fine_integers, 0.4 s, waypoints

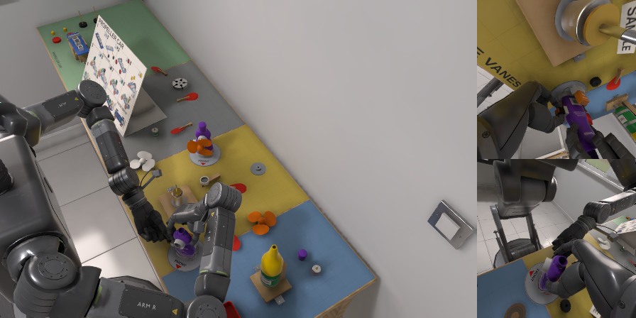R 337 -107 99, -22 -14 -97, -57 82 1, 42, tips 16 18 124, 24 76 125, 6 74 124, -10 43 56, -22 42 51. L 305 -64 56, 21 -98 -6, 6 -5 100, 3, tips 16 -33 124, 18 -58 125, 7 -45 62, -10 -43 56, -22 -42 50. Base. Camera 170 -694 1168, 33 55 -77, 86 -51 0
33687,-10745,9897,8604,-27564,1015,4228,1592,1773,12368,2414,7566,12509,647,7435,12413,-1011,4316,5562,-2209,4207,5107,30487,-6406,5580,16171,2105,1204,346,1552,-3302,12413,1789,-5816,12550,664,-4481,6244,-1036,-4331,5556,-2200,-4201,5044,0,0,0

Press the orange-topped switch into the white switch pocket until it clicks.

33621,-10800,9362,8687,-27512,1051,2726,1255,3974,11871,2249,6442,12328,633,6485,12157,-1022,4344,5536,-2136,4121,5077,30538,-6456,5590,16170,2104,1206,1195,1595,-2688,12411,1639,-6443,12543,665,-4431,6644,-1036,-4231,5706,-2150,-4001,5244,9,-17,-3
